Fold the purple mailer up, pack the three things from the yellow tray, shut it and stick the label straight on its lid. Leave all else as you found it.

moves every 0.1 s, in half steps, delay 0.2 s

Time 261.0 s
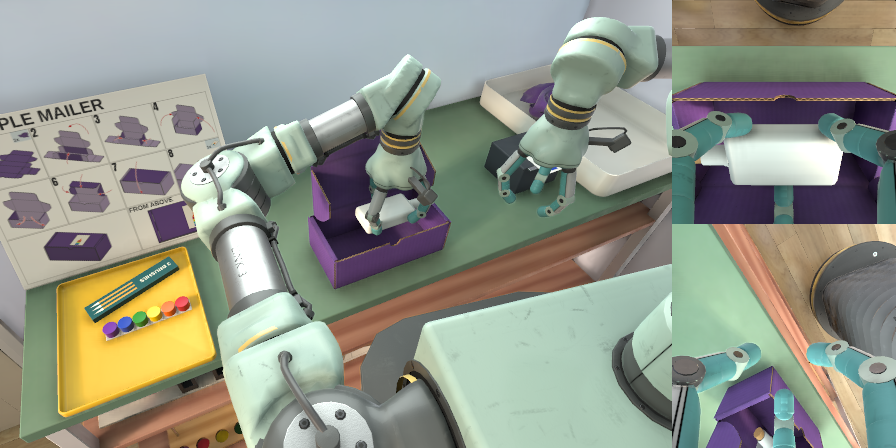C546 R583621382500600500442500418045t500469647i526515647m474515647e652563373 L526634385500600500442500418068t500541646i535482646m461477647e467595352

hold
L498498497
L498498497
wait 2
L496514505
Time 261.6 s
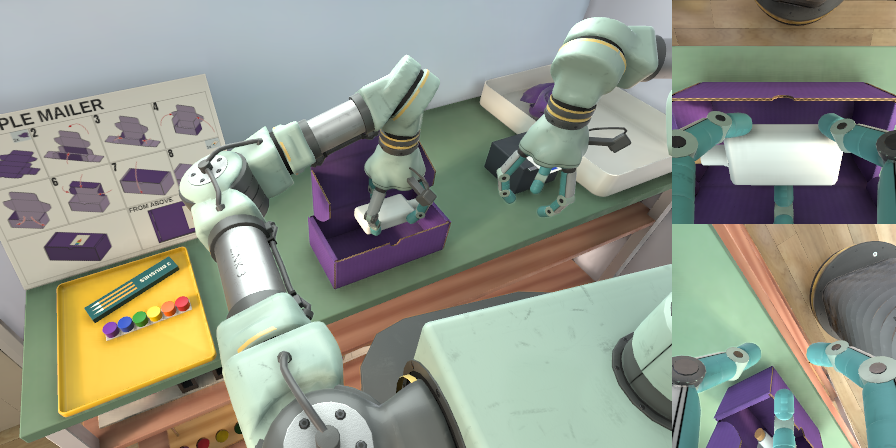C546 R583621382500600500442500418045t500469647i526515647m474515647e652563373 L526635385500600500442500418068t500541646i535482646m461477647e467595352

L492532511
L490562515
L491582512
L493596508
L496596505
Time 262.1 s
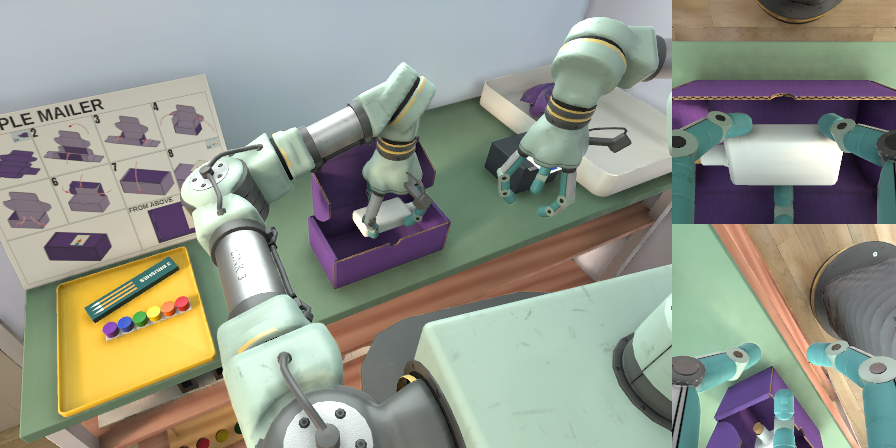C546 R583621382500600500442500418045t500469647i526515647m474515647e652563373 L525641387500600500442500418068t500541646i535482646m461477647e466600351

L497574502
L497546499
L499522498
L499514498t500492499i490502498m513507498
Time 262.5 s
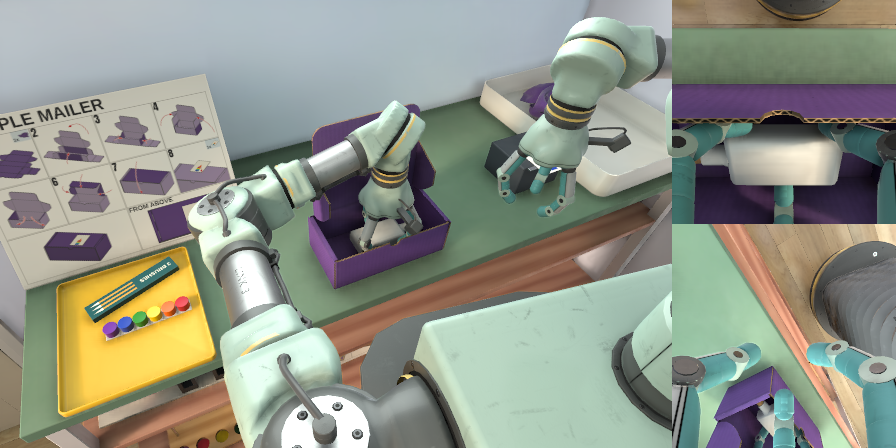C546 R583621382500600500442500418045t500469647i526515647m474515647e652563373 L524655388500600500442499418068t500541646i534482646m461477647e467608350

Lt500497500i497501500m505503500
Lt500501500i501500500m499500500
L498502497t500502500i502499500m498499500
Lt500503500i502498500m497499500
